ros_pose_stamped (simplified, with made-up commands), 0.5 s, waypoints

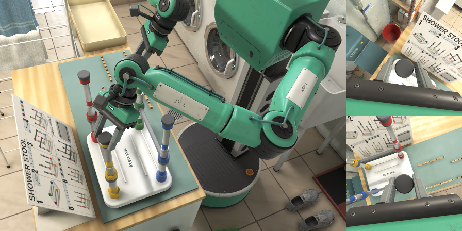R 548 -57 1249, 47 -17 -87, -35 -94 0, 36. L 773 155 1229, 49 12 -86, 24 -97 0, 48. Base. Camera 921 592 1906, -40 -48 -78, -82 56 8
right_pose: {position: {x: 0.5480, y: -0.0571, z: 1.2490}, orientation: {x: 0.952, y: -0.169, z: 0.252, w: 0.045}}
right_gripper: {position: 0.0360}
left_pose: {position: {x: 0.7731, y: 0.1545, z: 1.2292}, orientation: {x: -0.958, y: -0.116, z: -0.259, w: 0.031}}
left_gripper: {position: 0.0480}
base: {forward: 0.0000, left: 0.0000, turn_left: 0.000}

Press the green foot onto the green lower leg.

right_pose: {position: {x: 0.5473, y: -0.0569, z: 1.2378}, orientation: {x: 0.952, y: -0.169, z: 0.253, w: 0.045}}
right_gripper: {position: 0.0262}
left_pose: {position: {x: 0.7732, y: 0.1545, z: 1.2291}, orientation: {x: -0.959, y: -0.116, z: -0.258, w: 0.031}}
